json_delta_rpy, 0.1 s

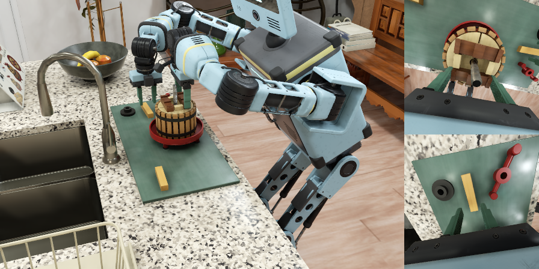R 538 -189 75, 1 -1 -100, -100 -8 -1, 40. L 451 -2 157, -1 -1 -100, 2 -100 1, 83. Base. Camera 801 1272 814, -27 -81 -52, -95 31 0

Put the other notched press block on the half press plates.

{"left": {"grip": 0.86}}
